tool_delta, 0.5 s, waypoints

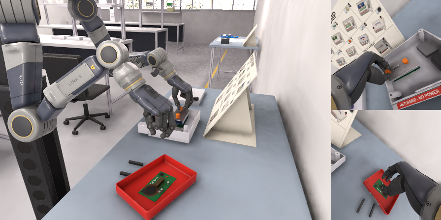R -16 309 533, 0 100 0, 94 0 -33, 16, tips 15 31 124, 24 62 126, 6 62 125, -10 40 66, -22 39 60. L 75 385 877, 2 100 -1, -95 3 33, 7, tips 15 -36 124, 24 -58 126, 6 -58 125, -10 -42 56, -22 -42 51. Base. Camera 447, 0 42 91, 100 -1 0

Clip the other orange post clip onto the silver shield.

R500500500500500500499t500499500i500500500m500500500r500500500l500500500 L500500501500500500504t500503500i500497500m500497500r500501501l500500500 B500500500
